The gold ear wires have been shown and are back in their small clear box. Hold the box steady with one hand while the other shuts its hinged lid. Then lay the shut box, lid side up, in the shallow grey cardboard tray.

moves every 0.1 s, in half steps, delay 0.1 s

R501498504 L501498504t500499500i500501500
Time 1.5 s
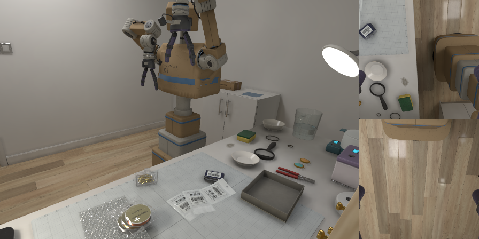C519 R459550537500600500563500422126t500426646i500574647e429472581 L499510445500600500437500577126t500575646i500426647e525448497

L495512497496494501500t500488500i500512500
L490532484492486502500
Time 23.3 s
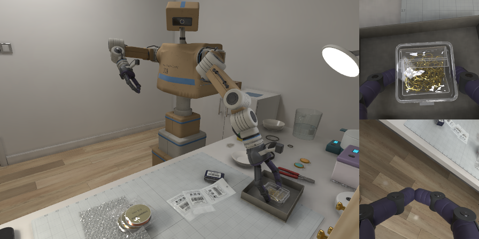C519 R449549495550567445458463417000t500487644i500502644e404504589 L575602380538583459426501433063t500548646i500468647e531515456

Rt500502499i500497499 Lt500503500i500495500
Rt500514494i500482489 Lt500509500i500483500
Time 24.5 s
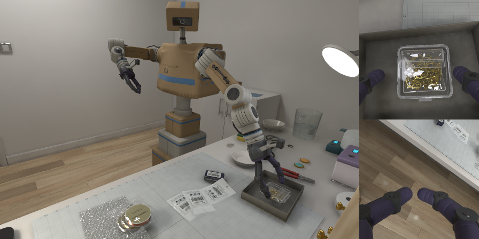C519 R449549495550567445458463417002t500485644i500504645e404504589 L575595381538583459426501433082t500549646i500450647e529510457

Rt500523489i500470479 L481424523
Rt500516492i500478485 L476426529
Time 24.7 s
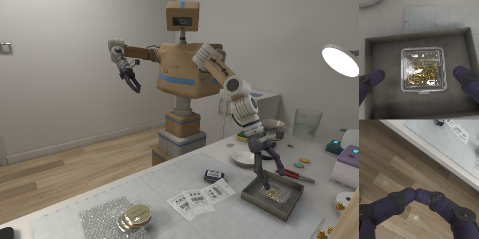C519 R449549495550567445458463417000t500489643i500500642e404504589 L573589382538583459426501433082t500549646i500451647e527506457

Rt500509495i500486492 L478436526
Rt500502499i500495498 L485456520
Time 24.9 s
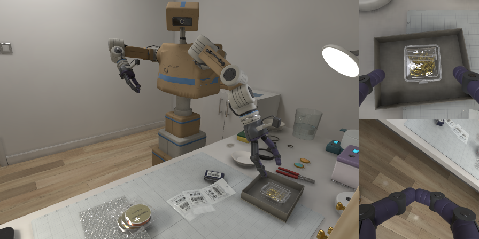C519 R449549495550567445458463417000t500490643i500500642e404504589 L571582385538583459426500433082t500549646i500451647e522500460

Rt500495501i500505502 L495480512
Rt500495501i500506502
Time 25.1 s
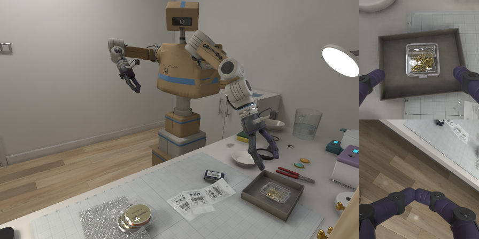C519 R449549495550567445458463417000t500488643i500501643e404504589 L569578387538583459426500433082t500549646i500451647e520496462

Rt500496501i500505502
Rt500503499i500497499
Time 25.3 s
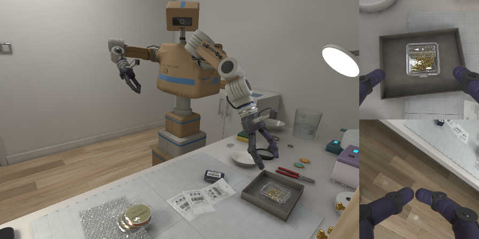C519 R449549495550567445458463417004t500485644i500505644e404504589 L569578387538583459426501433082t500549646i500451647e519495462

Rt500514495i500481490
Rt500523489i500470480
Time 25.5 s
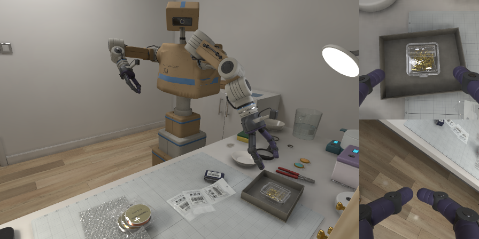C519 R449549495550567445458463417000t500488643i500501643e404504589 L569578387538583459426501433082t500549646i500451647e519495462

L499496504
Rt500512493i500482488
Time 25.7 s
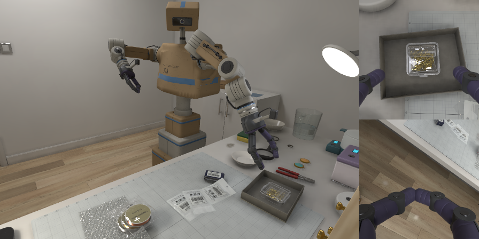C519 R449549495550567445458463417000t500490643i500500642e404504589 L569578387538583459426501433082t500549646i500451647e519495462

Rt500505497i500491495 L499494502
Rt500498500i500499500
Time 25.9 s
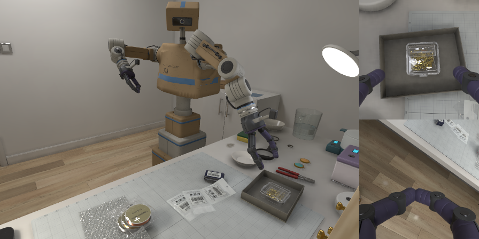C519 R449549495550567445458463417000t500490643i500500643e404504589 L569578387538583459426501433082t500549646i500451647e519495462

Rt500495502i500506503
Rt500495502
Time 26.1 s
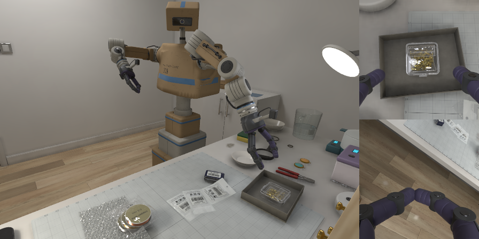C519 R449549495550567445458463417000t500487643i500501643e404504589 L569578387538583459426501433082t500549646i500451647e519495462

Rt500497501
Rt500506497i500492495
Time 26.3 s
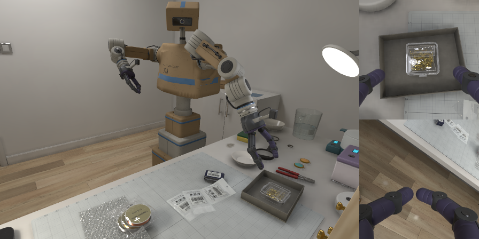C519 R449549495550567445458463417005t500484645i500505645e404504589 L569578387538583459426501433082t500549646i500451647e519495462

Rt500517492i500477486
Rt500523489i500470479
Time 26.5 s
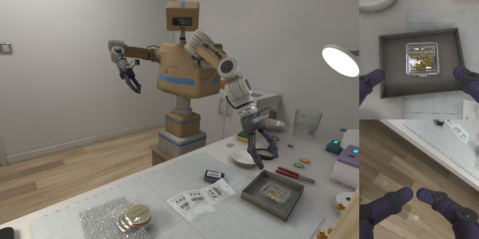C519 R449549495550567445458463417000t500487643i500502643e404504589 L569578387538583459426501433082t500549646i500451647e519495462

Rt500517492i500478485
Rt500509496i500486492
Rt500502499i500495498
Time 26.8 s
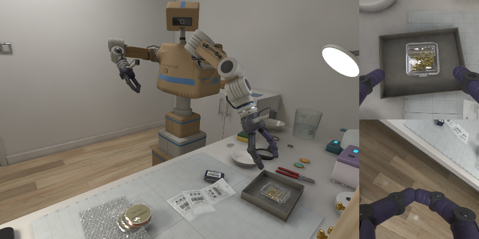C519 R449549495550567445458463417000t500489643i500500642e404504589 L569578387538583459426501433082t500549646i500451647e519495462

Rt500495502i500505503
Rt500495502i500506503
Rt500496501
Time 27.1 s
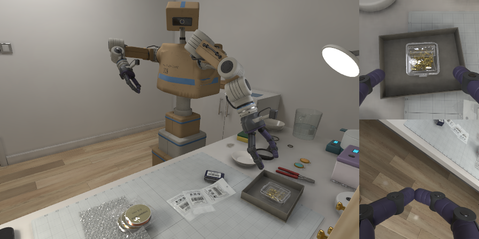C519 R449549495550567445458463417000t500487644i500502644e404504589 L569578387538583459426501433082t500549646i500451647e519495462

Rt500499500i500502501
Rt500501500i500499500
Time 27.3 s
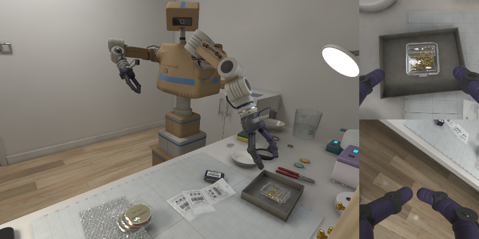C519 R449549495550567445458463417005t500484644i500505645e404504589 L569578387538583459426501433082t500549646i500451647e519495462

Rt500502500
Rt500502500i500498499
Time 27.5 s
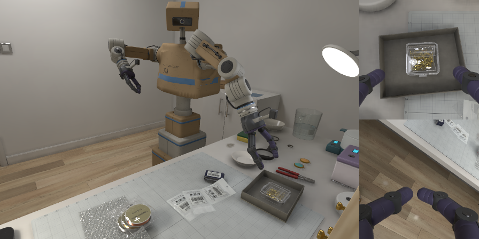C519 R449549495550567445458463417003t500485644i500505645e404504589 L569578387538583459426501433082t500549646i500451647e519495462

Rt500502500
Ri500498500
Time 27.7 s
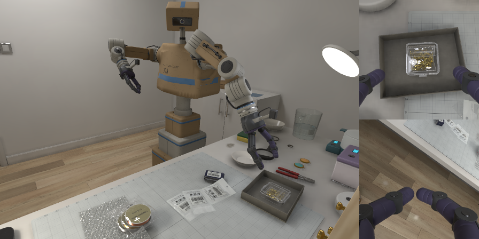C519 R449549495550567445458463417001t500486644i500504645e404504589 L569578387538583459426501433082t500549646i500451647e519495462

Rt500501500
Rt500501500
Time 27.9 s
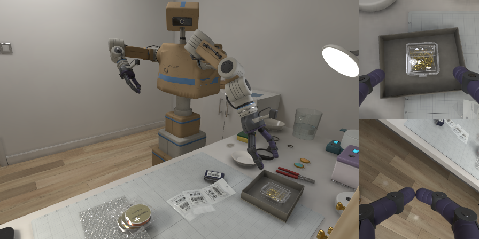C519 R449549495550567445458463417000t500487644i500503645e404504589 L569578387538583459426501433082t500549646i500451647e519495462

Ri500499500
hold
Rt500502500i500498499
hold
hold
Rt500501500
done
